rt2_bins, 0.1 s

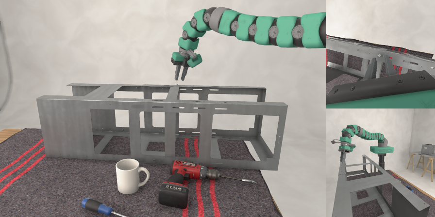R 584 -638 1040, 22 -24 -95, -90 -42 -10, 23. Camera 520 536 1257, 12 -95 -30, -99 -12 0

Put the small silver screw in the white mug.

0 128 128 128 128 128 128 203
